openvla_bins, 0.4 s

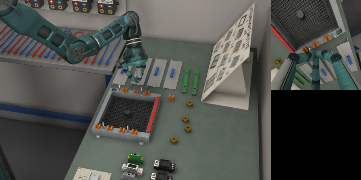R 4 -48 1451, 4 75 66, -29 -62 73, 2, tips 0 -10 152, 8 4 152, -8 5 152. Base. Camera 1022, -4 -75 -66

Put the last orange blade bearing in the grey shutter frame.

135 124 129 128 135 134 55 128 123 128 133 131 129 124 131 129 128 128 128
